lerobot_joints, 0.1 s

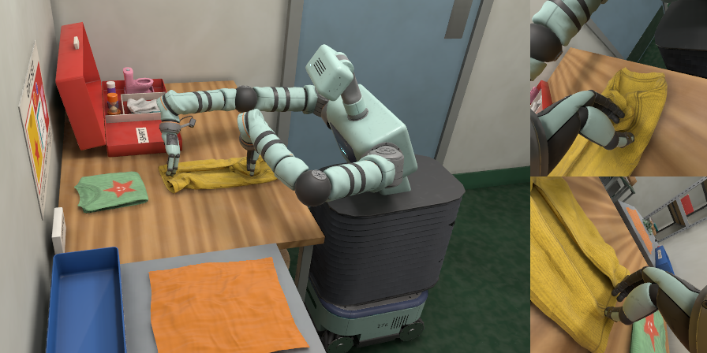R joints 118 31 -61 35 135 -87 -41, 765 -25 807, 19 2 -98, 0 100 2, 20, tips 12 23 104, 18 56 106, 3 56 105. L joints 117 55 -65 105 138 -91 0, 518 29 814, 5 20 -98, 23 95 20, 28, tips 12 -20 105, 18 -60 105, 4 -60 105. Torso joints 30. Base. Camera 917 1317 1671, -27 -79 -55, -96 28 7
{"right_j1.pos": 117.8, "right_j2.pos": 31.4, "right_j3.pos": -60.6, "right_j4.pos": 34.6, "right_j5.pos": 134.6, "right_j6.pos": -87.3, "right_j7.pos": -41.5, "right_grip.pos": 25, "right_thumb_x.pos": 12.2, "right_thumb_y.pos": 23.2, "right_thumb_z.pos": 104.4, "right_index_x.pos": 17.8, "right_index_y.pos": 55.7, "right_index_z.pos": 105.6, "right_middle_x.pos": 3.3, "right_middle_y.pos": 55.6, "right_middle_z.pos": 105.5, "left_j1.pos": 116.6, "left_j2.pos": 54.9, "left_j3.pos": -65.4, "left_j4.pos": 104.7, "left_j5.pos": 138.1, "left_j6.pos": -90.7, "left_j7.pos": 0.1, "left_grip.pos": 34, "left_thumb_x.pos": 12.4, "left_thumb_y.pos": -19.5, "left_thumb_z.pos": 104.7, "left_index_x.pos": 17.5, "left_index_y.pos": -59.7, "left_index_z.pos": 105.3, "left_middle_x.pos": 3.5, "left_middle_y.pos": -59.6, "left_middle_z.pos": 105.3, "t1.pos": 30.5, "forward.pos": 0.0, "left.pos": 0.0, "turn_left.pos": 0.0}

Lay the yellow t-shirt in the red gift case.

{"right_j1.pos": 118.7, "right_j2.pos": 31.9, "right_j3.pos": -64.5, "right_j4.pos": 34.5, "right_j5.pos": 138.6, "right_j6.pos": -85.5, "right_j7.pos": -42.8, "right_grip.pos": 27, "right_thumb_x.pos": 12.3, "right_thumb_y.pos": 22.2, "right_thumb_z.pos": 104.4, "right_index_x.pos": 17.8, "right_index_y.pos": 56.8, "right_index_z.pos": 105.6, "right_middle_x.pos": 3.3, "right_middle_y.pos": 56.4, "right_middle_z.pos": 105.5, "left_j1.pos": 117.0, "left_j2.pos": 56.1, "left_j3.pos": -65.9, "left_j4.pos": 105.3, "left_j5.pos": 138.5, "left_j6.pos": -91.8, "left_j7.pos": 0.7, "left_grip.pos": 39, "left_thumb_x.pos": 12.4, "left_thumb_y.pos": -17.5, "left_thumb_z.pos": 104.6, "left_index_x.pos": 17.5, "left_index_y.pos": -60.7, "left_index_z.pos": 105.3, "left_middle_x.pos": 3.5, "left_middle_y.pos": -60.6, "left_middle_z.pos": 105.3, "t1.pos": 30.6, "forward.pos": 0.0, "left.pos": -0.1, "turn_left.pos": 0.0}
